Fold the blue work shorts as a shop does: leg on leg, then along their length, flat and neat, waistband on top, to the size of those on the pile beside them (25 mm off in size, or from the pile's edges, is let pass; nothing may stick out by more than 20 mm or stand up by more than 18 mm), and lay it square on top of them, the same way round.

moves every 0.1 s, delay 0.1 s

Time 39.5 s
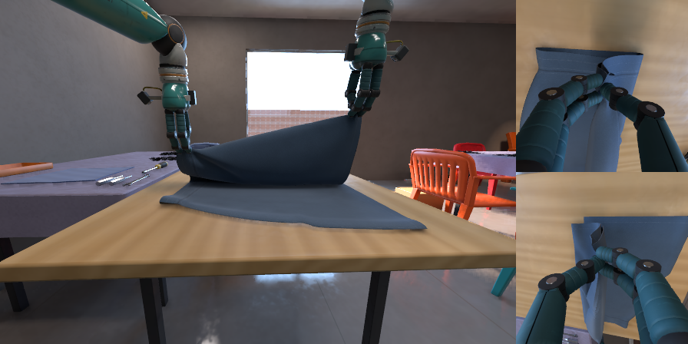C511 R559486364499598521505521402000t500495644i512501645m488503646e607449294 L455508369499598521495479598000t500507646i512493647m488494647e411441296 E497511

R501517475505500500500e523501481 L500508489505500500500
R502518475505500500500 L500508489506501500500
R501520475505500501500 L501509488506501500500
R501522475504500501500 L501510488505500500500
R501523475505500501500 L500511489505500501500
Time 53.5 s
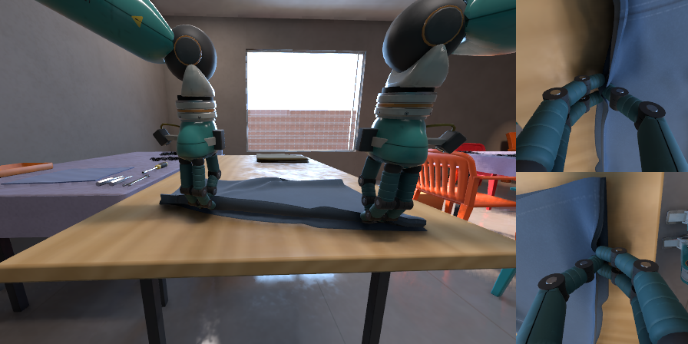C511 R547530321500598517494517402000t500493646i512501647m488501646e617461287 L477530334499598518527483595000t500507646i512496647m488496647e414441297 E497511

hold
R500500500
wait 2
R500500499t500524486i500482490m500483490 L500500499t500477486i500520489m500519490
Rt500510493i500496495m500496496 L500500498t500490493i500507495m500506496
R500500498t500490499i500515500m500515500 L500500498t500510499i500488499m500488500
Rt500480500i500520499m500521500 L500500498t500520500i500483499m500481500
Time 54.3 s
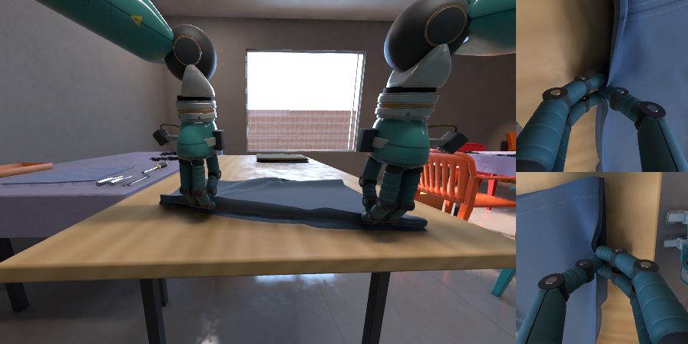C511 R547530320500598517494517402000t500493645i512503646m488502646e618461287 L477530333499598517527483595000t500507645i512495647m488495646e414441297 E497511

R500500498t500478501i500523501m500523501e500495500 Lt500522501i500478500m500477500
Rt500486501m500517501e501496499 L500500499t500515501m500485500e502496499
R500499499t500495500m500508500 L500500498t500505500i500492500m500493500e502495499
R501499498i500503500m500503500 L500499498e501499500
R501497497 L500497497t500499500
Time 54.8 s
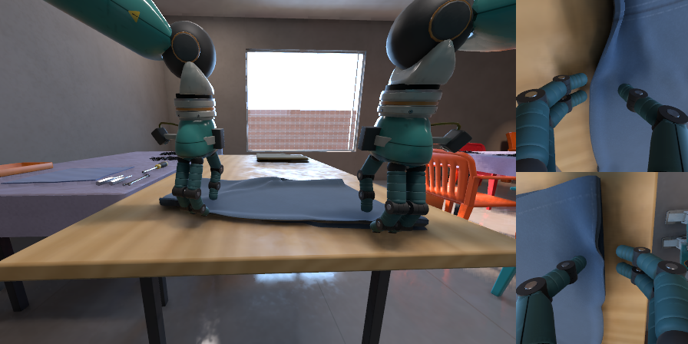C511 R547529319500598517494517402037t500472645i512526647m488526647e618460287 L477530332499598518527483595037t500528646i512474646m488474646e414440297 E497511

R500493496 L500492496
R500490496 L500490495
R500490496 L500490496
R500491496 L500491496
R500490497 L500491496
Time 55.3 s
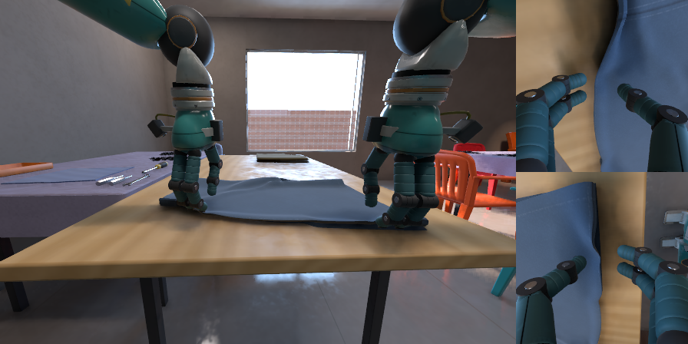C511 R547525317500598517494517402037t500473645i512526647m488526646e618458286 L477525330499598518527483595036t500527646i512474646m488474646e413437295 E497511

R499487501499502500500 L498488501498503500500
R498483506497505501500 L494484508497506500500
R497479510496507501500 L491481512497507501500
R496477511496507500500 L490479514496508501500
R496474512496508500500 L490476515496509501500
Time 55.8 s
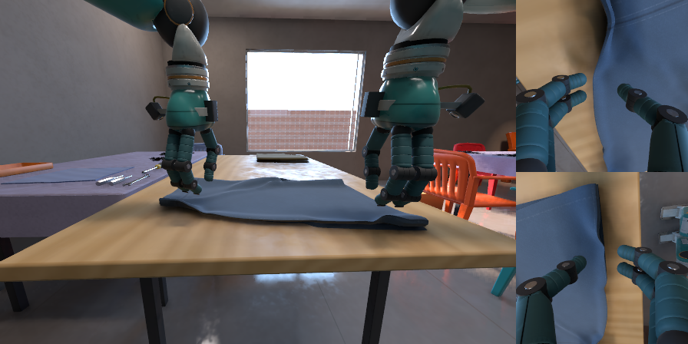C511 R547516320500599513486513402037t500473645i512526647m488526646e616454287 L474517333500599514535487593036t500527646i512474646m488474646e410436293 E497511

R496473513496508500500 L488475515496510501500
R496472513496508500500 L488474516495510500500
R496472513496509500500e489488507 L488474516495510500500
R496474512496508501500 L490476515496509501500
R496476511496507501500 L491478514496508501500
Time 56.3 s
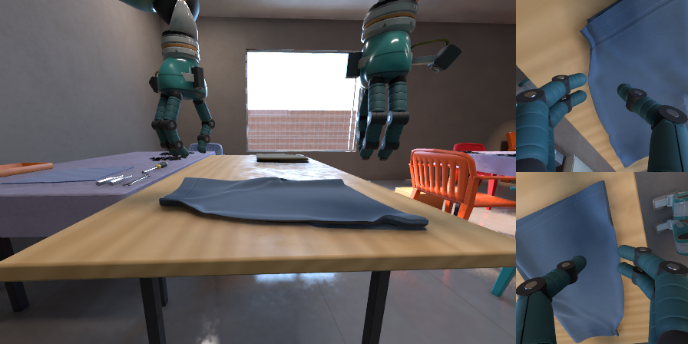C511 R544501326501600505470505405037t500473645i512526647m488526646e610449291 L468503342501600505552495585036t500527646i512474646m488474646e410435293 E497511

R497478510496507500500 L491480512497508501500
R498483508497505500500 L492485510498506501500
R499490505499503500500 L496491506499504500500
R500497502
hold
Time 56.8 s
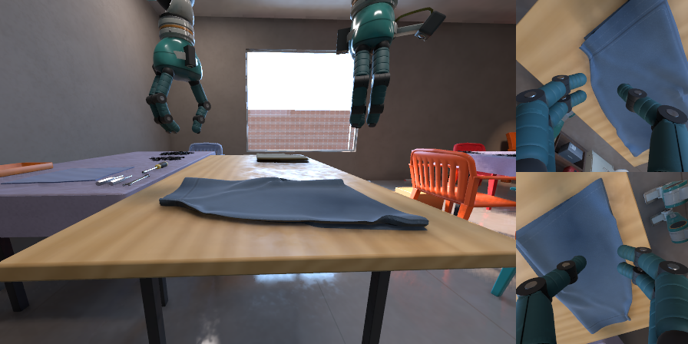C511 R543492330500600500462500408037t500473645i512526647m488526646e607447294 L465494347500600500561500579036t500527646i512474646m488474646e411434293 E497511

L500500500
Le502496499 B501500499
B508503491
B520507477
B534511462
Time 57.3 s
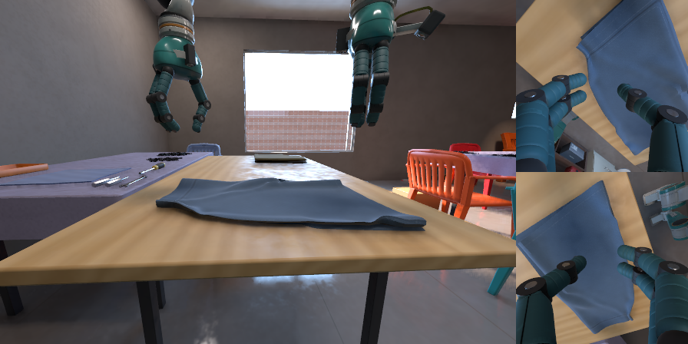C511 R543491330500600500462500408037t500473645i512526647m488526646e606447295 L465494347500600501561499579036t500527646i512474646m488474646e412433294 E497511

B546514450
B553515442
B555516440
B551515444
B543513451
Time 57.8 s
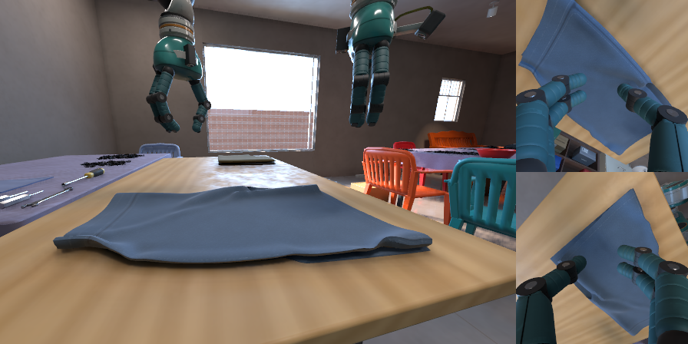C511 R543492330500600500462500408037t500473645i512526647m488526646e607447293 L465494347500600500561500579036t500527646i512474646m488474646e412433293 E497511

B532510463
B519506478
hold
hold
hold
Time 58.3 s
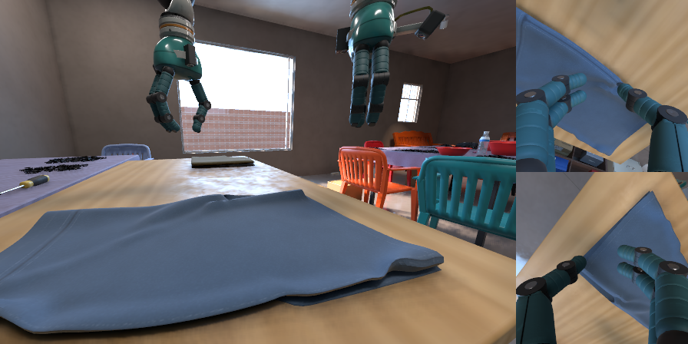C511 R543492330500600500462500408037t500473645i512526647m488526646e607447294 L465494347500600500561500579036t500527646i512474646m488474646e412433293 E497511

hold
hold
hold
hold
R491502496500502500500 L497501498500501500500
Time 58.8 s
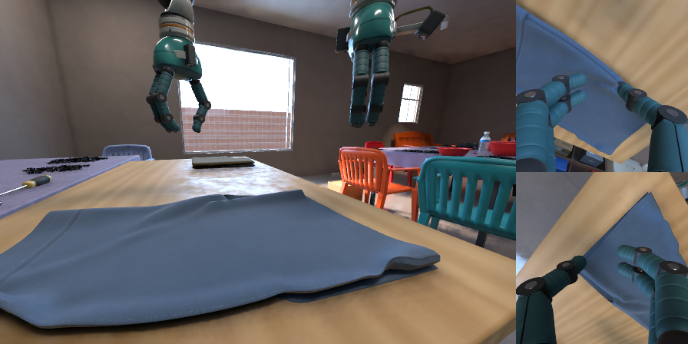C511 R543492330500600500462500408037t500473645i512526647m488526646e607447294 L465494347500600500561500579036t500527646i512474646m488474646e412433293 E497511

R481504494500504500500 L493504496500503500500
R475505492500505500500 L490505495500504500500
R472506490500506500500 L489505494500504500500
R469506489500507500500 L488505494500505500500
R466507489500508501500 L487506493500505500500
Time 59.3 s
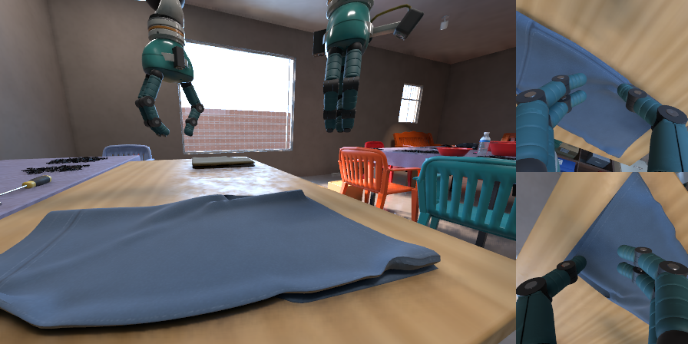C511 R529495325500600500452500412037t500473645i512526647m488526646e598447300 L460497344500600500567500574036t500527646i512474646m488474646e406434291 E497511

R463508488500508501500e473497513 L486507492500505501500
R462509486500509500500 L485508492499506501500
R459509485500510500500 L485509492499507500500
R457510486499510501500 L484509492500507500500
R455511485499510501500 L483509491500507500500
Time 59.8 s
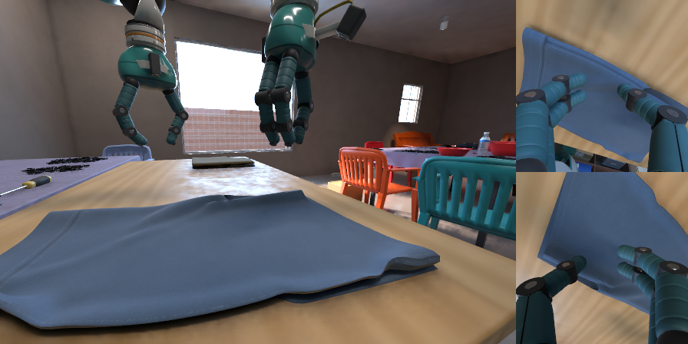C511 R507500318500600499437499422037t500473645i512526647m488526646e581447307 L451501340499600500575500566036t500527646i512474646m488474646e398436287 E497511

R455511484500510501500e459500509 L483510491500506500500
R455512484501510501500e459498506 L483511490500506501500
R454512485500510501500e456500504 L482512490499507501500
R454513485500510501500 L483512491499508500500e487503490
R454514484500510501500 L483512491500507500500
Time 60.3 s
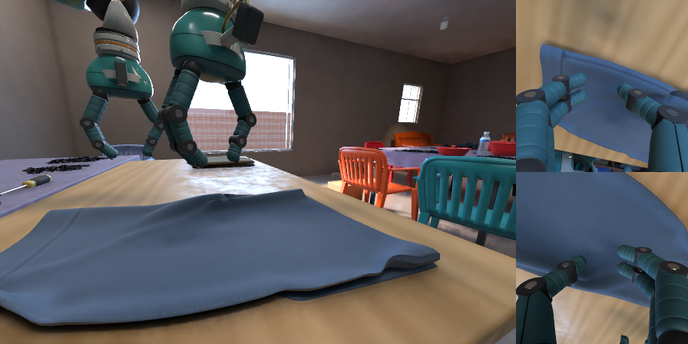C511 R482506310499600499423499436037t500473645i512526647m488526646e557447310 L442507335499600499583502555036t500527646i512474646m488474646e390439281 E497511

R455513484500510500500 L483512491500507500500
R457515485500510500500 L483514491499507501500
R459513486500509501500 L484512492500506501500
R461513486500509501500 L485512492500506500500
R463512487500508501500 L486512492500506500500
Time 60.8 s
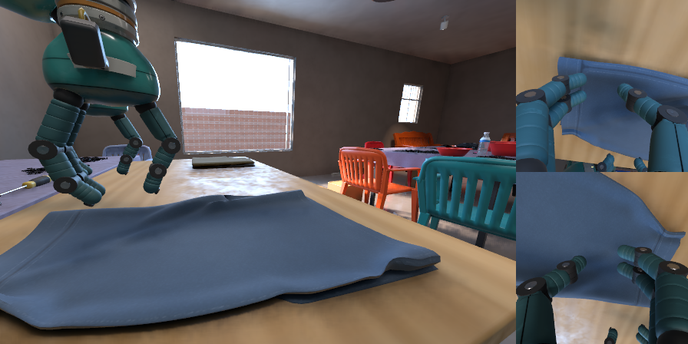C511 R458514301499600499413498451037t500473645i512526647m488526646e533452307 L433515330498600499590502544036t500527646i512474646m488474646e383442276 E497511

R465512488500508501500 L487511493500505500500
R468511490500507501500 L488510493500505500500
R471510491500506501500e474504487 L489509494500504500500
R475509491501506501500 L491508495500503501500e496501495
R479507492501505500500 L492507495500503501500
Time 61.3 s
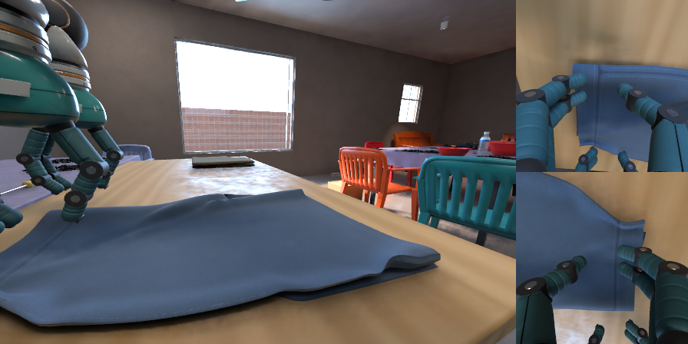C511 R441520296498600499407498463037t500473645i512526647m488526646e516455300 L426520326498600499593503536036t500527646i512474646m488474646e379444272 E497511

R488503496 L496503498500502500500
hold
R500500500500500501500
hold
R500501500 L500501500
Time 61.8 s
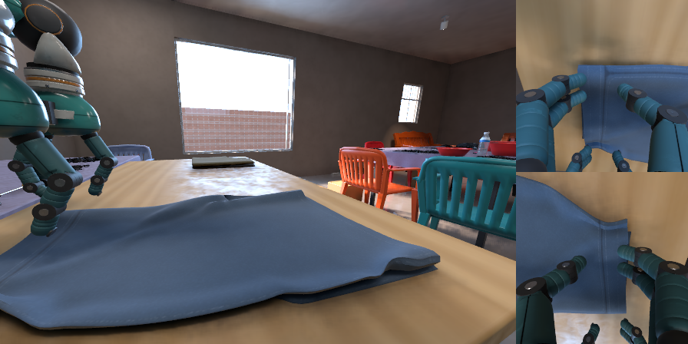C511 R437521294498600499406497465037t500473645i512526647m488526646e513456298 L425521326498600499594503534036t500527646i512474646m488474646e379444271 E497511

R499507500 L499506498
R498513500 L499513496
R497514500 L499515496
R497513499 L499513497
R499512499 L500511498
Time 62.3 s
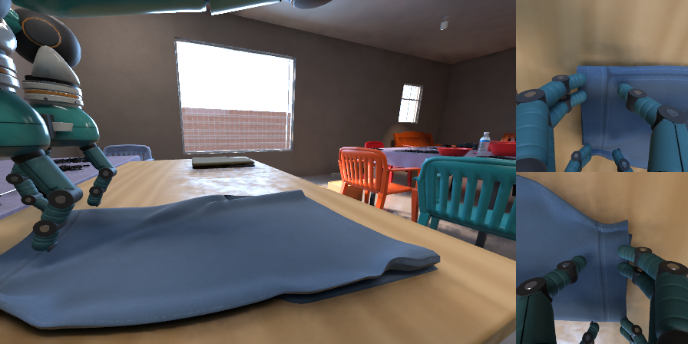C511 R436527294498600499406497465037t500473645i512526647m488526646e512460298 L425527324498600499594503534036t500527646i512474646m488474646e378446271 E497511

R500510500 L500510499
R500508501 L500509499
R499507500 L500507499
R499506500 L500506500
R500505500 L500505500
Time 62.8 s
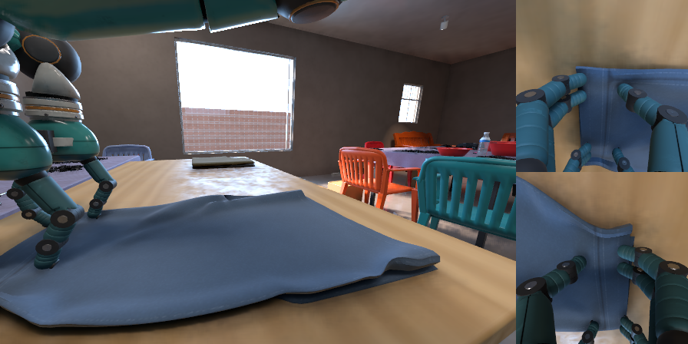C511 R436531294498600499406497465037t500472645i512526646m488526646e511462297 L425532324498600499594503534036t500527646i512474646m488474646e378448272 E497511

R500504500 L500503500
R500504500 L500502500
Rt500501500
L499502500
Rm500501501 Li500500501
hold
Rt500504500i500497501m500497501 Lt500496500i500503500m500504500
R502504501t500505500i500496500m500496500 L501503501i500505500m500505500
R503504501m500495500 L502503501t500495500i500506500
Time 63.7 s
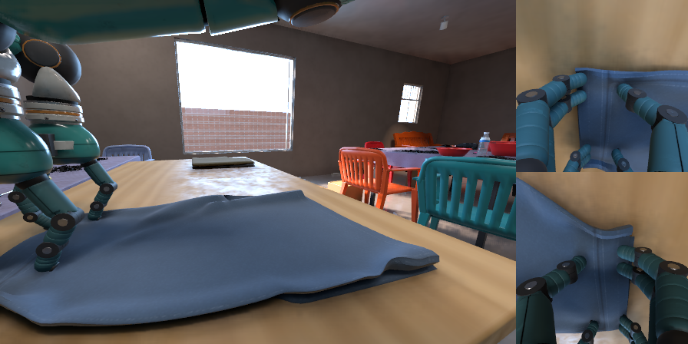C511 R436532294497600499406497465034t500474645i512525646m488525647e512463298 L425532324498600500594502535034t500526645i512475647m488475647e378448272 E497511

R504504501t500505500i500495500m500495500 L502503501t500495500i500505500m500505500
R504504502t500505500m500495500 L502503501t500496500i500505500m500505500
R504504502t500505500i500496500m500495500 L502503501t500496500i500506500m500505500
R504504502t500505500i500495500m500495500 L502503501t500496500m500505500
R504504502t500505500m500495500 L502503501t500496501i500506500m500505500
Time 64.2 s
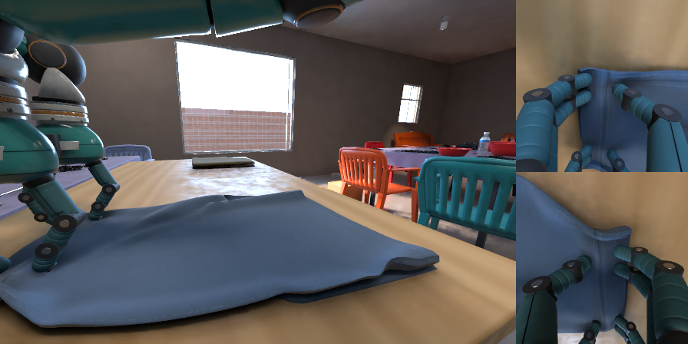C511 R437532295497600499406497465024t500480646i512521646m488521647e513463299 L426532325498600500594502534022t500520645i512481647m488480647e379448273 E497511

R504504502t500505500i500495500m500495500 L502503501t500496500i500506499m500506499
R505504502t500505500i500495500m500494500 L502503501t500495500i500507499m500506499
R505504502t500506500i500495500 L502503501t500495500i500507499m500506500
R505504502t500506500i500495500m500498500 L503503501t500495500i500507499m500506500
R504504502t500506500i500494500 L503503501t500495500i500507499m500506500
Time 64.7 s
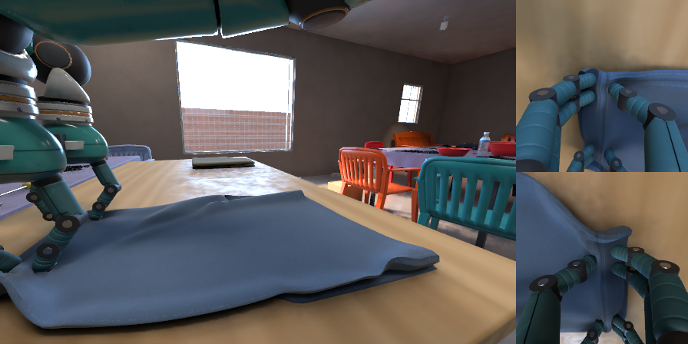C511 R439532295496600499406496465015t500486646i512518647m488518647e515462300 L428532325498600500594502535013t500515646i512485648m488485647e380448274 E497511

Rt500507499m500499499 Lt500499500i500502499m500507499
R503505501t500507499i500498499 Lm500508499
Rt500507499 L500504501t500489496i500510496m500510496
Rt500506499 Lt500480491i500518493m500516493
R502504501t500506500i500499500m500499500 Lt500473485i500523489m500521489
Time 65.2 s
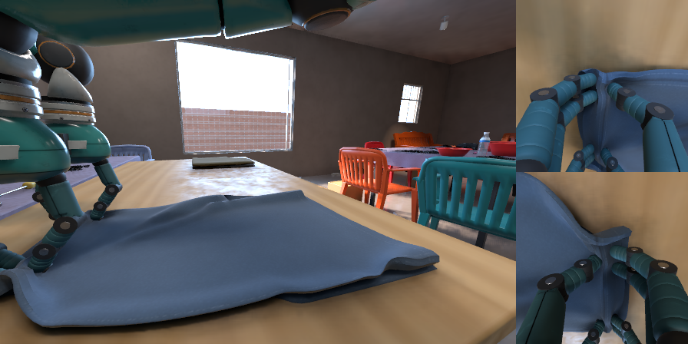C511 R439532296497600499406496465009t500493646i512518647m488519647e515462300 L428532325498600499594502535008t500513646i512487647m488489647e380448275 E497511

Rt500506497i500494499m500495499 Li500521490
Rt500515492i500486496m500487496 Lt500478488i500520491m500516492
Rt500523485i500478492m500480492
Rt500522486i500478491m500480492
R501504500 Lt500479488
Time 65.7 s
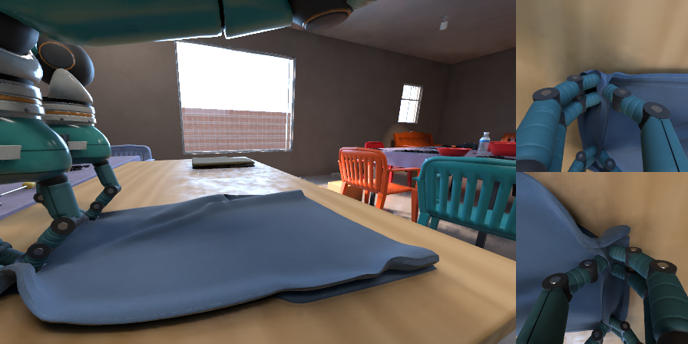C511 R440532296497600499406497465000t500499644i512515646m488515645e515463300 L428532325498600499594503535000t500508644i512489646m488493645e380448275 E497511

Ri500481492
hold
R502501500 L501500501
R504498501m500483493 L503497502
R505495502 L504494503
R505491501 L505491503
R506489501 L506488503
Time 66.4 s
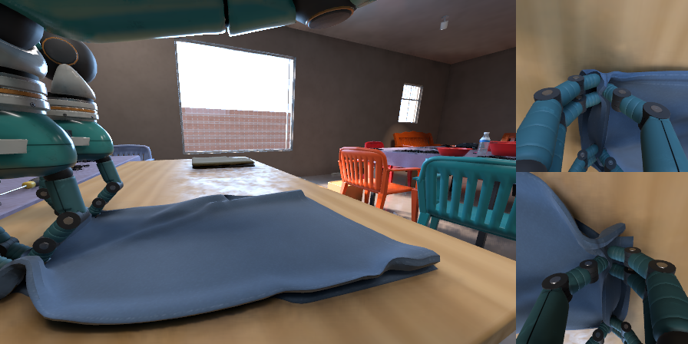C511 R441529296497600499406497465000t500499644i512514646m488515645e517461301 L430530326498600499594503535000t500508644i512491646m488493645e381448275 E497511

R507488502 L506486503
R507487502 L507486504e505491502
R506487502e506489502 L507486504
R506488502 L506486503
R506488501 L505487503
